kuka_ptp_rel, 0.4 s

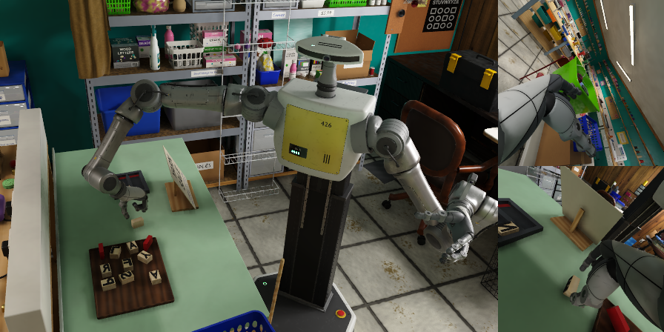R joints 58 83 -105 71 -56 82 16, 382 -573 66, -5 -6 -100, -87 48 2, 33, tips 13 17 134, 16 84 135, 7 47 80, -11 44 71. L joints -3 36 50 128 -109 60 -88, 484 437 468, 74 -67 12, -67 -70 24, 104, tips 9 10 133, 25 -112 135, 6 -113 135, -11 -113 131. Torso joints 788. Base. Camera 1507 388 1199, -77 -35 -53, -44 90 6

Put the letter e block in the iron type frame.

R: PTP_REL {A1 -9.80, A2 2.07, A3 3.29, A4 -6.37, A5 18.08, A6 1.19, A7 -27.69}
R: GRIP(32.3)
L: PTP_REL {A1 -0.12, A2 -0.25, A3 -0.14, A4 -0.06, A5 -0.01, A6 -0.19, A7 -0.32}
SET_torso({t1 1.8})
